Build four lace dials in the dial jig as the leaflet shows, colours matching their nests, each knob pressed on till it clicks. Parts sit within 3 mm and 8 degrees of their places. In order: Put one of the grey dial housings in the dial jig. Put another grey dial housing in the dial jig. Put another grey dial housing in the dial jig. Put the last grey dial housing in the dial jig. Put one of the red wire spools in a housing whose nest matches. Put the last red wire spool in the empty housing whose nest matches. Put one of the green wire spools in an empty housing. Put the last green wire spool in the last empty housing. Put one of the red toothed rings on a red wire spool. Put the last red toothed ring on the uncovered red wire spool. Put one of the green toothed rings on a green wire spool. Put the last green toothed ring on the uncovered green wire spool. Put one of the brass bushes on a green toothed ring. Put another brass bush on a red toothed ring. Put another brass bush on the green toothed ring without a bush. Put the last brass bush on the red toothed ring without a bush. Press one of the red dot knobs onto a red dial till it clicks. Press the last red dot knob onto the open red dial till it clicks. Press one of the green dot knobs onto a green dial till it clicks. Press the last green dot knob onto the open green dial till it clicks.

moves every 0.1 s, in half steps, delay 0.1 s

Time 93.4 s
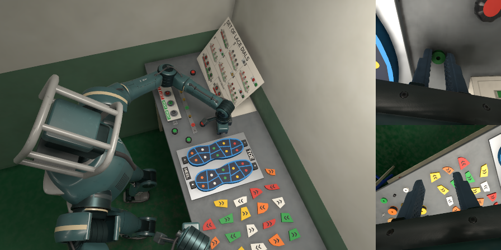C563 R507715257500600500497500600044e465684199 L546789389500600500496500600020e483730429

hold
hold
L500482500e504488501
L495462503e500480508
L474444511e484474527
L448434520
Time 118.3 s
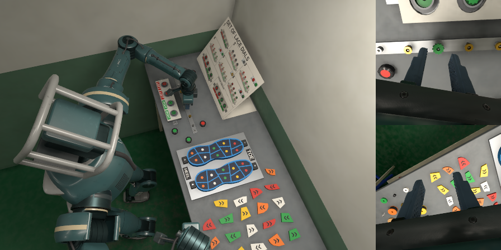C563 R507715257500600500497500600044e465684199 L507780421501600500497500600030e440715455

L500530500
L498522499
L498516499
L500508500
hold
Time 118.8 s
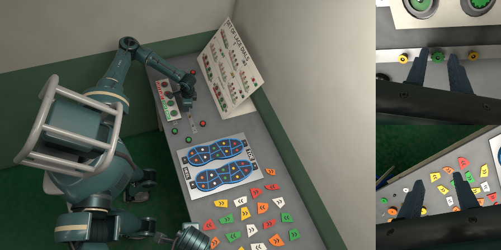C563 R507715257500600500497500600044e465684199 L507787421500600500497500600030e441717455

hold
L500500500500500500485
hold
hold
hold
hold
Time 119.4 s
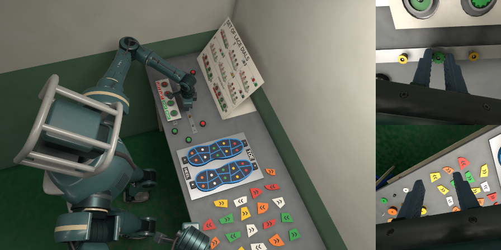C563 R507715257500600500497500600044e465684199 L507787421500600500497500600019e441717455

hold
L500488500
L496474499
L482460489
L467454478
L451464469
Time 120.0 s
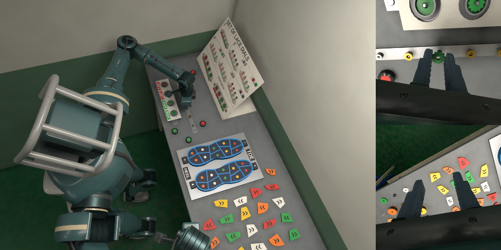C563 R507715257500600500497500600044e465684199 L504780420501600500497500600019e439715455

L442478462
L451488469
L468494480
L486498492
hold
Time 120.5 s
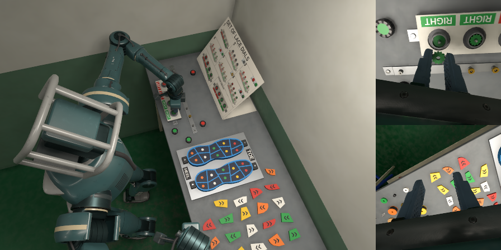C563 R507715257500600500497500600044e465684199 L493775412500600500497500600019e432710456

hold
L494512500
L486524498
L488528499
L494524500
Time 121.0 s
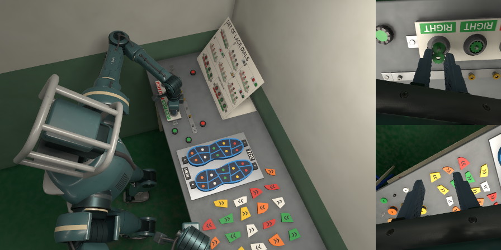C563 R507715257500600500496500600044e465684199 L491779412500600500497500600019e431710456

L498520501
L500516500
L500510500
hold
hold
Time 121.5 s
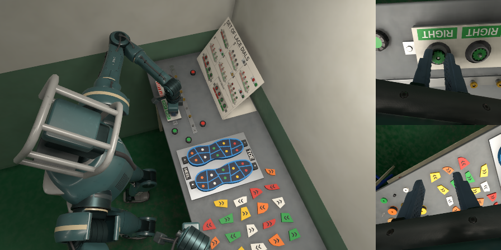C563 R507715257500600500497500600044e465684199 L490783412500600500497500600019e432711456

hold
L500500500500500500510
hold
hold
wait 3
L500482500
